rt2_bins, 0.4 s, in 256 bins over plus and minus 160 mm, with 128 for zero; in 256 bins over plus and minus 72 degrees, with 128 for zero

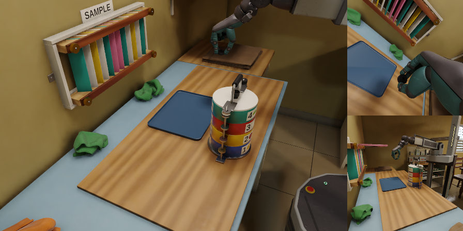R 733 -124 252, 0 0 -100, 92 -39 0, 18, tips 14 29 122, 23 63 123, 6 62 123, -8 28 64, -17 31 57. Base. Camera 817 840 640, 8 -81 -58, -100 -9 -2

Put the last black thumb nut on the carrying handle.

0 129 198 158 127 128 153 247 128 128 128 128 128 128 128 128 128 128 128 128 128 128 128 128 128 128
